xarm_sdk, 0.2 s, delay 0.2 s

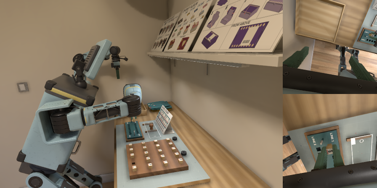R 430 116 88, 0 0 -100, 100 0 0, 16. L 358 394 352, 0 0 -100, 0 -100 0, 110. Base. Camera 326 -1093 554, 14 96 -24, 98 -16 -8
right.set_servo_cartesian([429.8, 115.7, 87.8, -179.8, -0.1, 90.1])
right.set_gripper_position(121)
left.set_servo_cartesian([357.8, 394.2, 351.9, 180.0, 0.0, 0.0])
left.set_gripper_position(850)
base.move(0.0, 0.0, 0.0)

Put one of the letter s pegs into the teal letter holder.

right.set_servo_cartesian([433.4, 103.8, 79.9, -179.8, -0.1, 89.3])
right.set_gripper_position(0)
left.set_servo_cartesian([357.9, 394.0, 351.9, 180.0, 0.0, 0.0])
base.move(0.0, -0.1, 0.0)
